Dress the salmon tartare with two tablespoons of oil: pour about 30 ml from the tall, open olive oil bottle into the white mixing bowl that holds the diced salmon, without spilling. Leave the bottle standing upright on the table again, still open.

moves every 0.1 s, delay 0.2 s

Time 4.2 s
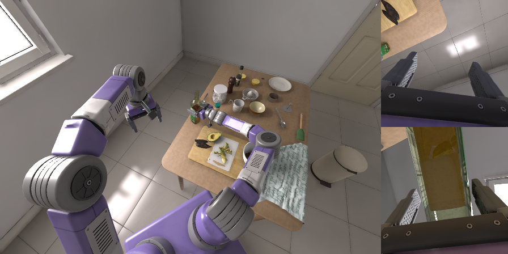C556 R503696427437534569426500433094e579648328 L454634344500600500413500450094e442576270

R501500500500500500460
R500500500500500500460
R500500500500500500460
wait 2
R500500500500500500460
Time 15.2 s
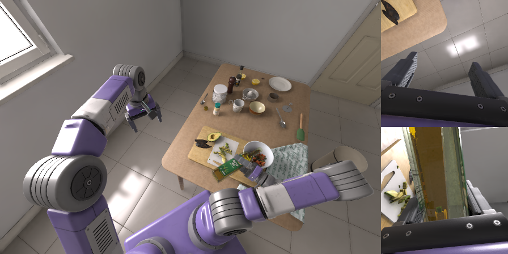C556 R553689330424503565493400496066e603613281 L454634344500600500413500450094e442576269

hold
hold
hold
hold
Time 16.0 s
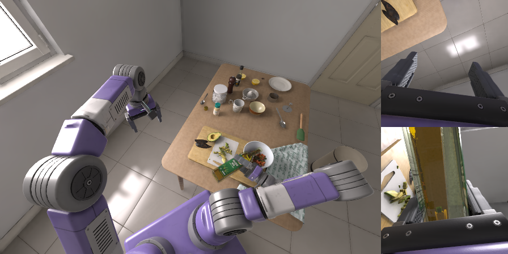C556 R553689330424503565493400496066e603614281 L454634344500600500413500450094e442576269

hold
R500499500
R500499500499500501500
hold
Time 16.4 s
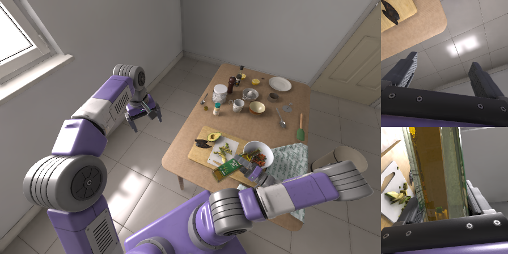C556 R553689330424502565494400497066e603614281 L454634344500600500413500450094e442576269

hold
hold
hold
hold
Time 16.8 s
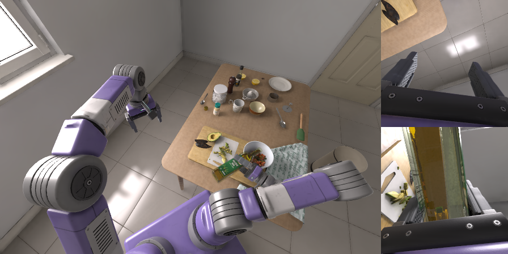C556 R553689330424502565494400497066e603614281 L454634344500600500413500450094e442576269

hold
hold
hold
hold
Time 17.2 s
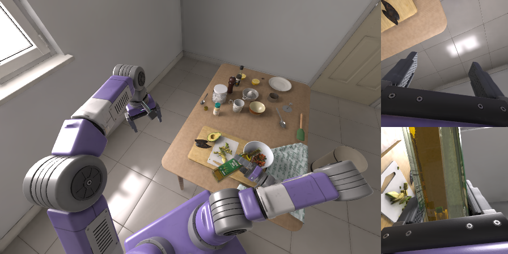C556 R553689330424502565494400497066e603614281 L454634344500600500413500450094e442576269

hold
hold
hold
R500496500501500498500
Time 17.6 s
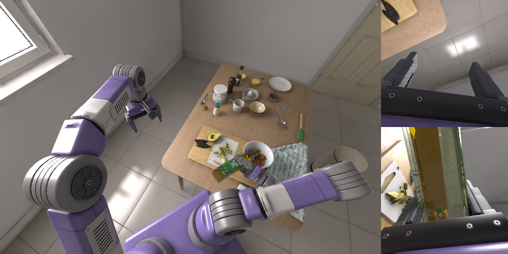C556 R553689330424502565494400497066e603614281 L454634344500600500413500450094e442576269

R501494500503500495500
R501492500505500492500e493486506
R502492501505500491500e491484510
R502492502505499491500e491484508
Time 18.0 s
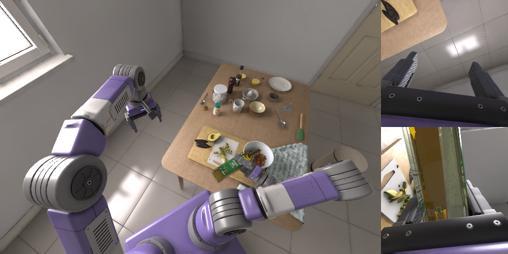C556 R553688330424505565489401494066e602610282 L454634344500600500413500450094e442576270

R502492501504499492500
R503493501503500494500
R503494501503500496500
R501496500502500498500
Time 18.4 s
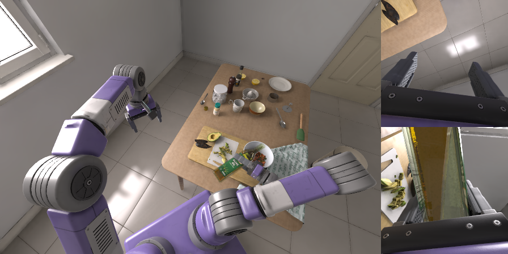C556 R554685331425510565475404486066e598604284 L454634344500600500413500450094e442576269

R500497500501500499500
R500498500
hold
hold
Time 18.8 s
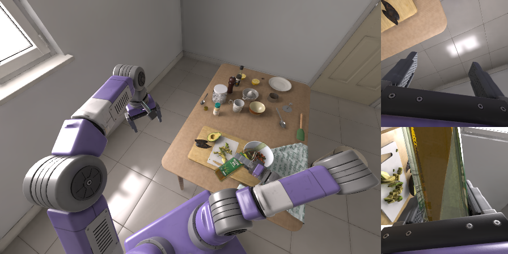C556 R555685331426512566470406483066e598603283 L454634344500600500413500450094e442576269

hold
hold
hold
hold
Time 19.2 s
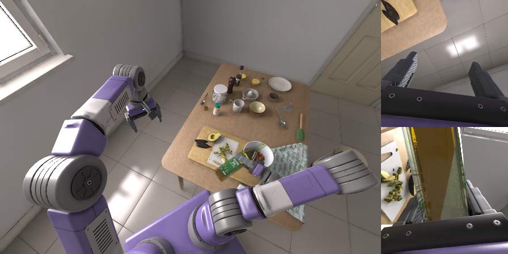C556 R555685331426512566470406483066e598603283 L454634344500600500413500450094e442576269

hold
hold
hold
hold
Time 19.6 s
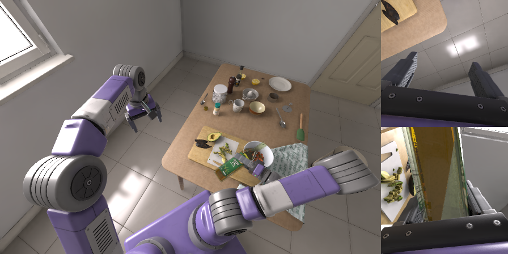C556 R555685331426512566470406483066e598603283 L454634344500600500413500450094e442576269

hold
hold
hold
hold
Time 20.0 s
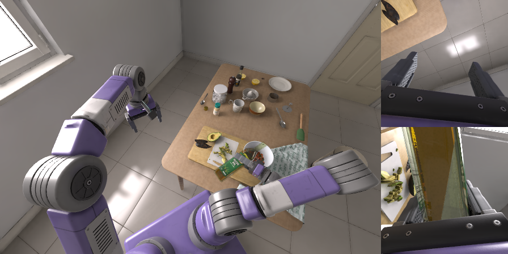C556 R555685331426512566470406483066e598603283 L454634344500600500413500450094e442576269

hold
hold
hold
hold
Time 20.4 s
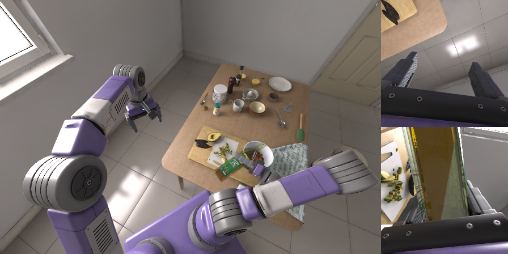C556 R555685331426512566470406483066e598603283 L454634344500600500413500450094e442576269

hold
hold
hold
hold
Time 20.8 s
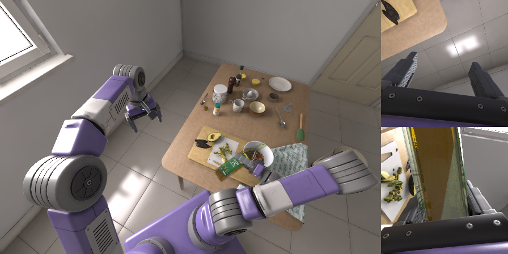C556 R555685331426512566470406483066e598603283 L454634344500600500413500450094e442576269

hold
hold
hold
hold
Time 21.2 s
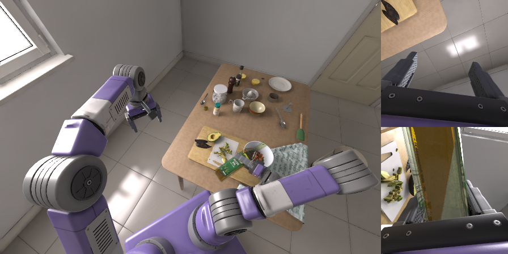C556 R555685331426512566470406483066e598603283 L454634344500600500413500450094e442576269

hold
hold
hold
hold
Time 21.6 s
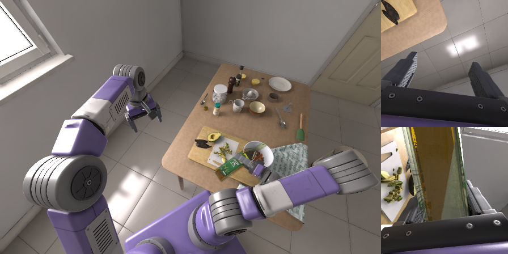C556 R555685331426512566470406483066e598603283 L454634344500600500413500450094e442576269

hold
hold
hold
hold
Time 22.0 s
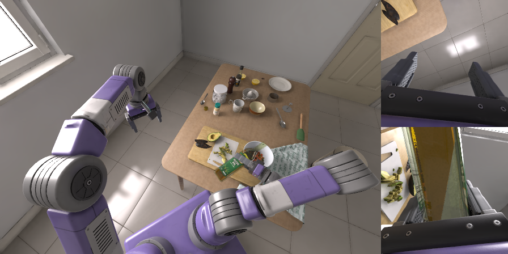C556 R555685331426512566470406483066e598603283 L454634344500600500413500450094e442576269

hold
hold
hold
hold
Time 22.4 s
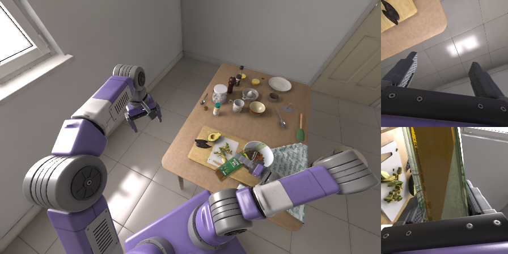C556 R555685331426512566470406483066e598603283 L454634344500600500413500450094e442576269

hold
hold
hold
hold
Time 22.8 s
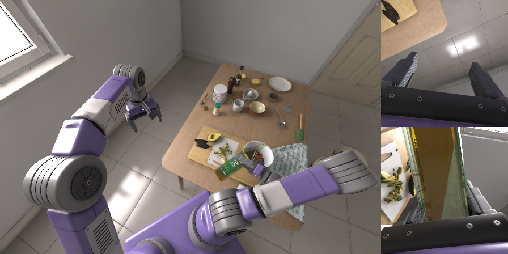C556 R555685331426512566470406483066e598603283 L454634344500600500413500450094e442576269

hold
hold
hold
hold
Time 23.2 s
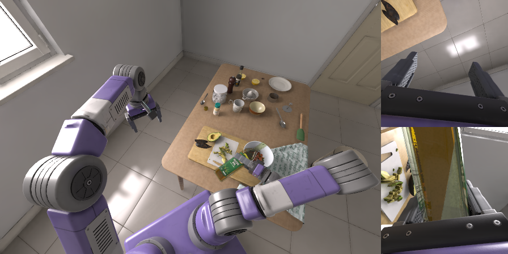C556 R555685331426512566470406483066e598603283 L454634344500600500413500450094e442576269

R499499499498500503500
R498501498497500505500
R497503498496500507500
R497504498495500508500
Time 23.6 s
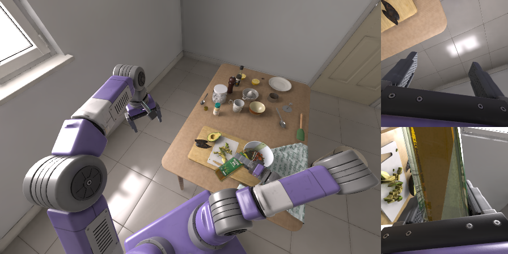C556 R555685331425511566472405484066e599604283 L454634344500600500413500450094e442576270

R497504498495500509500
R498503499495500508500
R498503499496500508500
R499502499496500507500
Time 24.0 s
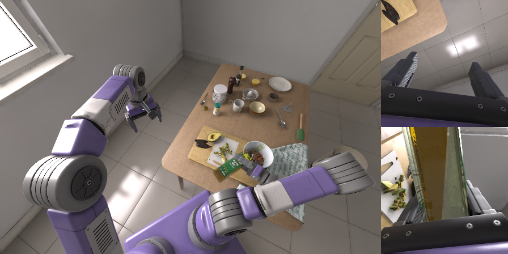C556 R553687330424507565483402490066e601609284 L454634344500600500413500450094e442576269

R499502499497501505500
R499501500497500504500
R499500500498500504500
R500500500498500503500
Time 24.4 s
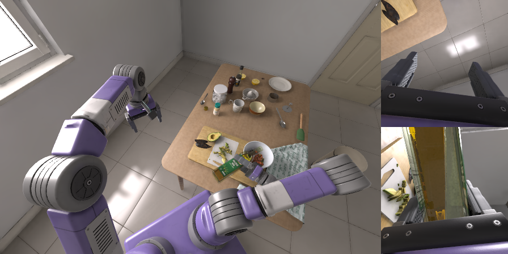C556 R553689330424504565491401495066e602612285 L454634344500600500413500450094e442576269

R500500499499500503500
R499499499499500502500
hold
R500498500499500501500
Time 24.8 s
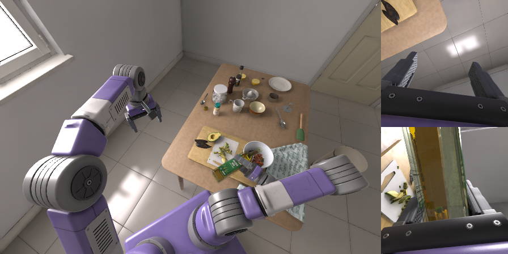C556 R553689330424502565495400497066e602614285 L454634344500600500413500450094e442576270

hold
hold
hold
hold
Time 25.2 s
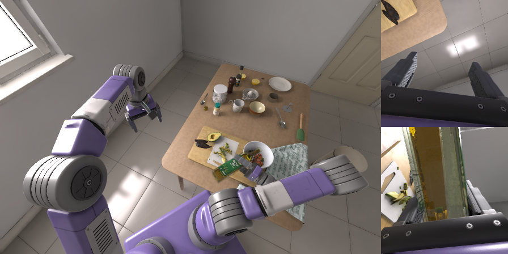C556 R553689330424502565495400497066e602614285 L454634344500600500413500450094e442576269

hold
hold
hold
hold
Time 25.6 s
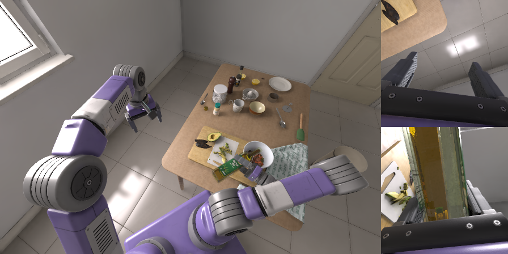C556 R553689330424502565495400497066e602614285 L454634344500600500413500450094e442576270

hold
hold
hold
hold
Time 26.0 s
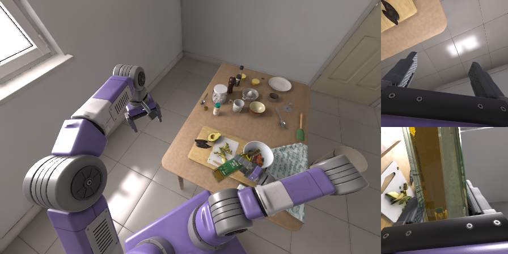C556 R553689330424502565495400497066e602614285 L454634344500600500413500450094e442576270

R500497499501500499500
R500496500502500496500
R500494500503500494500
R501493501504500493500
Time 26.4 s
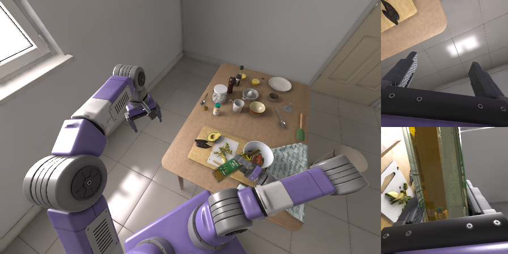C556 R553689330424503565493400496066e602612285 L454634344500600500413500450094e442576269

R502492501505500492500
R502492501505500492500
R502493501504500494500
R502494501503500495500
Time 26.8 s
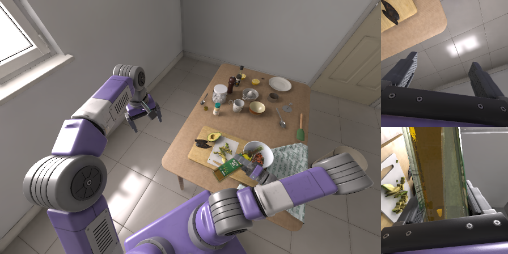C556 R554687331425508565480403489066e600607284 L454634344500600500413500450094e442576269

R502495501502500496500
R502496500501500497500
hold
R500497500500500500500
